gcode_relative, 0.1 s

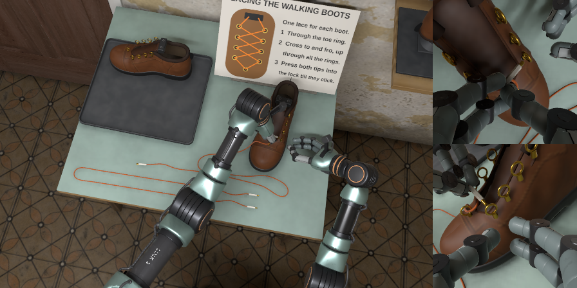R 701 -56 849, 30 81 -50, 82 -49 -30, 8, tips 0 -13 146, 12 12 146, -12 12 146. L 698 33 875, 14 -24 -96, -68 -73 9, 0, tips 0 4 146, 12 -7 148, -12 -1 147. Base. Camera 146 15 2144, 34 11 -93, 34 -94 1

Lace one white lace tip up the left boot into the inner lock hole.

T1 G91 G1 X-0.1 Y1.6 Z-0.5 A0.2 B-0.2 C-0.3 S8.2
T2 G91 G1 X0.1 Y-2.5 Z-1.1 A0.3 B-0.1 C0.1 S0.0
